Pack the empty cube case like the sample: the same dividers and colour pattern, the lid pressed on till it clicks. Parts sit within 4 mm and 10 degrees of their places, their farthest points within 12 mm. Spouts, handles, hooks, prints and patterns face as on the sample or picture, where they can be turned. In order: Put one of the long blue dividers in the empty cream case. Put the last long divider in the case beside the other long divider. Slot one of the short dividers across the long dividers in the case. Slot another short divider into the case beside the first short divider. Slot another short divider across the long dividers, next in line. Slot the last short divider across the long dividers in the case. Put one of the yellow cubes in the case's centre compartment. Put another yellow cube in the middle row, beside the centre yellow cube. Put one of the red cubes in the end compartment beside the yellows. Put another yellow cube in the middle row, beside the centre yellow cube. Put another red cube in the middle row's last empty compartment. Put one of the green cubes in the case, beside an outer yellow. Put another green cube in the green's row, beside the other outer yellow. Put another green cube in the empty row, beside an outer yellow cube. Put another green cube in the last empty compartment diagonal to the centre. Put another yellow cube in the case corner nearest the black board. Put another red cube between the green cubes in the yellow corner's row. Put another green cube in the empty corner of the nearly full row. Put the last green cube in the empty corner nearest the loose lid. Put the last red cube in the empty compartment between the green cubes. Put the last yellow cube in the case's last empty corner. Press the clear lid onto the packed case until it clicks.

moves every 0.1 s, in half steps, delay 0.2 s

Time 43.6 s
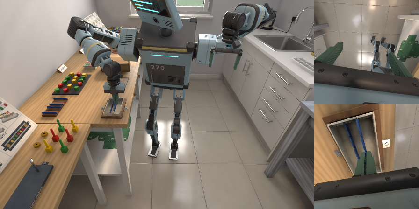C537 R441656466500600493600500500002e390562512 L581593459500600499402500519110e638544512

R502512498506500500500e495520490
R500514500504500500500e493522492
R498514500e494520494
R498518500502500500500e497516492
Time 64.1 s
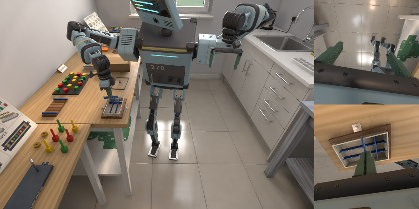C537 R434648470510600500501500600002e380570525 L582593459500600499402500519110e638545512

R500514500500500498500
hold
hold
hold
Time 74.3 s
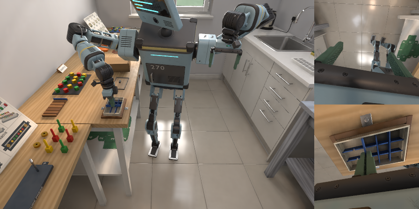C537 R436657462506600500501500600002e386570513 L581593459500600499402500519110e638544512

R500516500
R500516500
R500514500
hold
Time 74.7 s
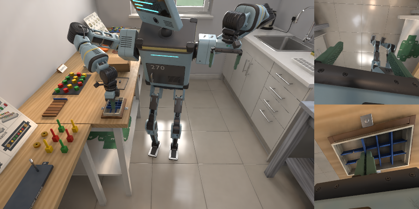C537 R437661462500600500501500600002e389569509 L581593459500600499402500519110e638544512

hold
hold
R500502500500500500514
hold
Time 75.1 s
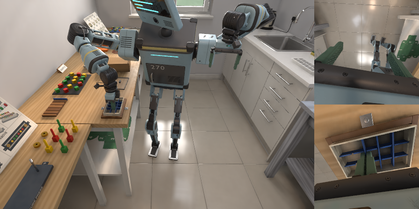C537 R437662462500600500501500600002e389569508 L581593459500600499402500519110e638544512

hold
hold
R500494500
R500484500
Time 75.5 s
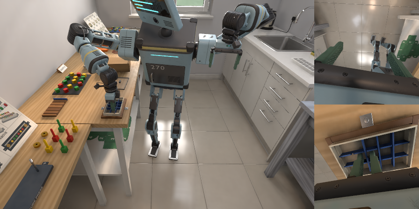C537 R437663462500600500501500600016e389569508 L581593459500600499402500519110e638544512

R498468500
R496450500
R480438505
R451436514502500500500e468498560
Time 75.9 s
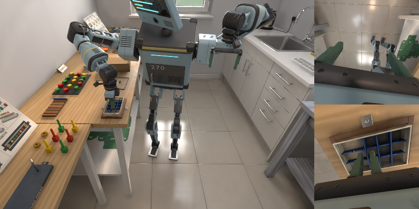C537 R436658462500600500501500600016e389568510 L581593459500600499402500519110e638545512

R423450522
R408470525
R400486525
R398496525
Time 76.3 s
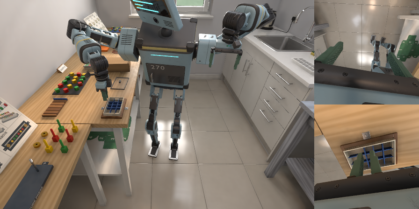C537 R424646465500600500501500600016e383567522 L581593459500600499402500519110e638545512

R398500527
R398500527
R398500527e480554560
R398500525502500500500e484556553
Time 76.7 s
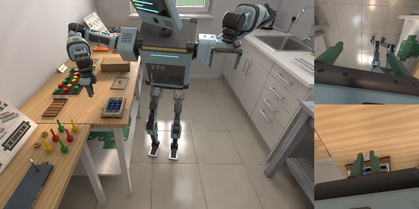C537 R402645470500600499500501600016e375575539 L581593459500600499402500519110e638545512

R398500525e489550543
R398500525e493542539
R398500527
R398502527
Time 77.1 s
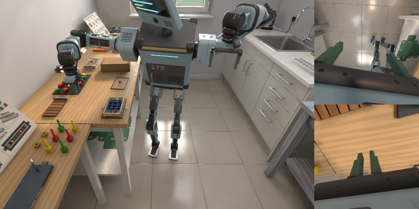C537 R380645476501600500500500600016e371587551 L581593459500600499402500519110e638545512

R400508525
R401516523
R417526520
R441540514
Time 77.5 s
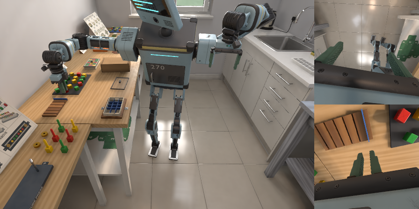C537 R358646481501600500500500600016e371594556 L581593459500600499402500519110e638544511

R465542509
R486532503
R498518498
hold
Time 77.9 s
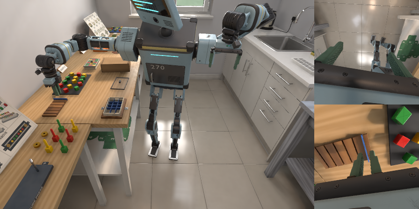C537 R347654484500600500500500600016e370595557 L581593459500600499402500519110e638544512

R500502500500498500500
hold
hold
R500512498
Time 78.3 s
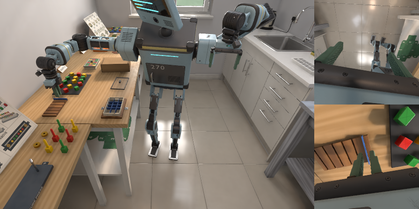C537 R347656484500600500500500600016e370595556 L581593459500600499402500519110e638544512

R502524498
R500528498500498500500
R500526498500498500497
R500520498
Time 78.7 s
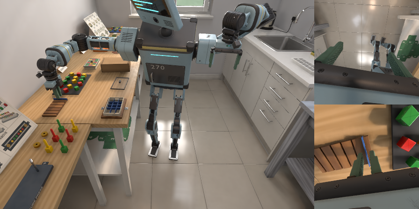C537 R347659483500600500499500600016e370595556 L581593459500600499402500519110e638544512

R500512500500500500497
R500506500
R500502500500500500497
hold
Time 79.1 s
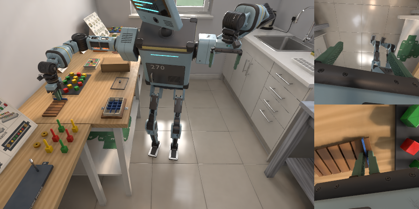C537 R347663483500600500499500600010e370594555 L581593459500600499402500519110e638544511

R500500500500500500497
R500498500
R500490500
R502478500
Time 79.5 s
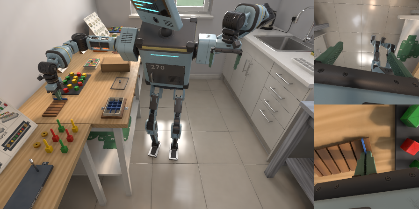C537 R347663483500600500499500600002e370594555 L581593459500600499402500519110e638544511

R506460498
R512444495500500500506
R535438487
R563442479500502498500
